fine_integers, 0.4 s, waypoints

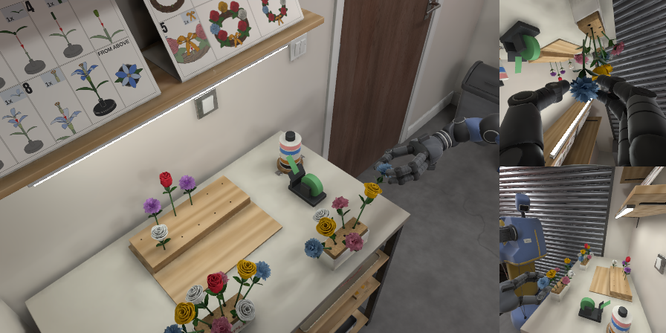R 749 -370 217, 13 96 -23, -92 20 33, 45, tips 0 -34 177, 15 34 178, -15 33 178. Base. Camera 176 380 1156, 62 -31 -72, -50 -86 -6
74912,-36987,21673,-10386,17040,12278,4546,0,-3439,17653,1517,3410,17779,-1517,3305,17791,0,0,0

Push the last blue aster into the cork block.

73341,-35752,19038,-10442,17036,12364,3105,0,-2313,17380,1517,2463,17587,-1517,2410,17599,0,-6,-4
